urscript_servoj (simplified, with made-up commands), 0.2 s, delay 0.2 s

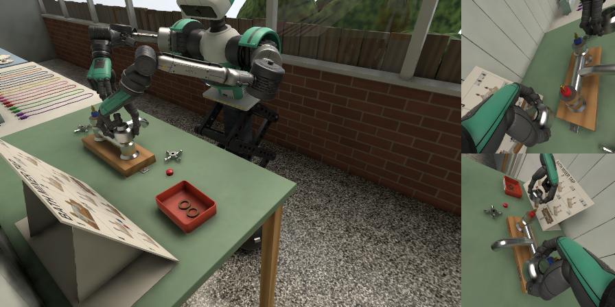R joints 113 51 -86 105 94 -65 12, 538 -95 1005, -1 0 -100, 71 71 -1, 48, tips 15 14 124, 24 76 125, 6 77 125, -10 42 56, -22 41 51. L joints 102 42 -72 76 93 -71 -11, 647 161 1008, 0 0 -100, -71 70 0, 47, tips 16 -14 125, 23 -75 125, 6 -77 125, -10 -41 57, -21 -41 52. Torso joints 182. Base. Camera 943 839 1380, -61 -56 -56, -66 75 -4
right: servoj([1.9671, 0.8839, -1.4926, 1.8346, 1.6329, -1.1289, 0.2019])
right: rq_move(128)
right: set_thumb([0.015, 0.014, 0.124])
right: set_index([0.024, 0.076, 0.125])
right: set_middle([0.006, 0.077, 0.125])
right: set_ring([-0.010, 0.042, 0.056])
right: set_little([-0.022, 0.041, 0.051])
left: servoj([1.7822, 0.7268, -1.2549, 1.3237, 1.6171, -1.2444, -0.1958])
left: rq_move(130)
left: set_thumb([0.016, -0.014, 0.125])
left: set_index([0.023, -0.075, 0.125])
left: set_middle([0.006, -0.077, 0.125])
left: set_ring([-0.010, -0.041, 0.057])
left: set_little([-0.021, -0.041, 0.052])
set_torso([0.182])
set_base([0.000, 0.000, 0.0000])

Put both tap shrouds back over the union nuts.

right: servoj([1.9948, 0.6853, -1.4748, 1.4693, 1.7070, -1.1809, 0.0264])
right: rq_move(167)
right: set_thumb([0.015, 0.027, 0.123])
right: set_index([0.024, 0.070, 0.124])
right: set_middle([0.006, 0.071, 0.123])
right: set_ring([-0.010, 0.041, 0.056])
right: set_little([-0.021, 0.040, 0.052])
left: servoj([1.8421, 0.6466, -1.2497, 1.4157, 1.5703, -1.2880, -0.0038])
left: rq_move(170)
left: set_thumb([0.016, -0.025, 0.123])
left: set_index([0.023, -0.070, 0.125])
left: set_middle([0.006, -0.070, 0.124])
left: set_ring([-0.011, -0.042, 0.056])
left: set_little([-0.021, -0.042, 0.051])
